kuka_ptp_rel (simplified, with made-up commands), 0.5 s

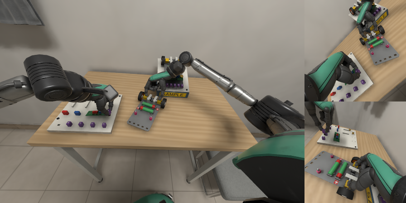R joints 58 60 -42 94 100 -72 -17, 522 -229 902, -23 24 -94, 70 71 1, 36, tips 16 11 124, 15 82 126, 6 43 75, -10 40 66, -21 39 59. L joints 89 37 -76 121 59 -76 49, 458 -14 944, 1 0 -100, -83 56 -1, 1, tips 15 -35 124, 17 -57 126, 6 -45 63, -10 -43 56, -22 -41 51. Torso joints 203. Base. Head -24 34. Camera 155 -35 1255, 64 -34 -69, -40 -91 7

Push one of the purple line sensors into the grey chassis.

R: PTP_REL {A1 0.08, A2 0.00, A3 0.03, A4 0.06, A5 0.00, A6 -0.06, A7 0.08}
R: GRIP(33.9)
L: PTP_REL {A1 -2.50, A2 -10.24, A3 -5.03, A4 -4.01, A5 -6.93, A6 1.48, A7 4.01}
L: GRIP(0.0)
L: SET_thumb({thumb_x 1.0, thumb_y -0.5, thumb_z 0.0})
L: SET_middle({middle_x 0.0, middle_y -0.5, middle_z -1.0})
